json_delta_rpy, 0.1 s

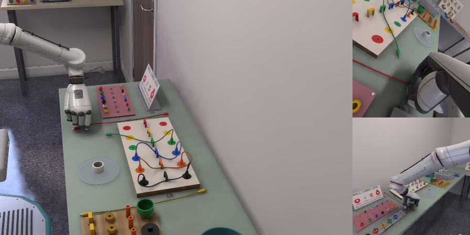R 525 13 4, 0 9 -100, -4 -100 -9, 0, tips 25 55 155, 26 74 157, 10 64 89, -14 61 79, -31 59 72. Base. Camera 448 -1514 1002, 26 81 -53, 96 -28 4

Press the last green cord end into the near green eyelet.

{"arm": {"thumb": {"thumb_x": -0.4, "thumb_y": -6.8, "thumb_z": 1.9}, "index": {"index_x": -1.5, "index_y": 8.0, "index_z": 2.5}, "middle": {"middle_x": -0.5, "middle_y": -1.0, "middle_z": 4.6}, "ring": {"ring_x": 0.1, "ring_y": -1.7, "ring_z": 4.7}, "little": {"little_x": 0.4, "little_y": -1.5, "little_z": 3.1}}}
